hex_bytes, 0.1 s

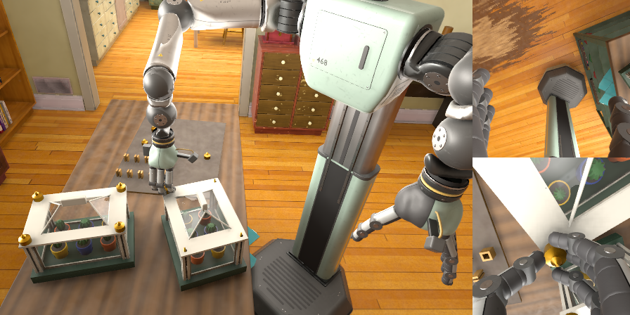R -162 680 725, 0 100 -7, -13 -7 -99, 19, tips 0 -15 143, 23 6 143, 0 22 148, -23 7 143. L 321 469 365, 1 100 0, -91 0 41, 126, tips 0 76 145, 23 -74 147, 0 -74 147, -23 -74 147. Base. Camera 847, 4 61 79, 100 -6 0

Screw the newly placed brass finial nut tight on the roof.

8038078038037EA963F658007FF8118008008008007EA7F6800800800800800800800800800000800800800800800800800800800800800800800800800
